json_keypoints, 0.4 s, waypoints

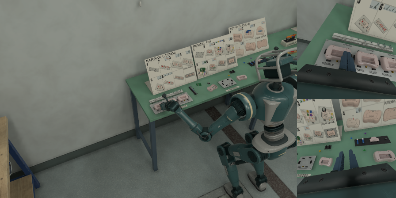R 473 -356 972, 82 13 -56, 15 -99 -1, 16. L 480 569 868, 81 1 -58, 1 -100 0, 0. Base. Camera -792 1158 2242, 68 -25 -68, -40 -92 -6
{"right": {"points": [375.3, -371.6, 1039.8, 470.6, -338.0, 972.6, 476.1, -373.6, 972.2]}, "left": {"points": [382.4, 568.3, 938.1, 480.1, 559.3, 868.3, 479.9, 579.3, 868.2]}, "base": [0.0, 0.0, 0.000]}

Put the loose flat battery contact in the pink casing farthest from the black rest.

{"right": {"points": [375.2, -371.6, 1039.7, 470.6, -338.1, 972.6, 476.0, -373.7, 972.2]}, "left": {"points": [383.1, 567.6, 934.2, 480.8, 558.6, 864.4, 480.6, 578.7, 864.3]}, "base": [0.1, -0.2, 0.000]}
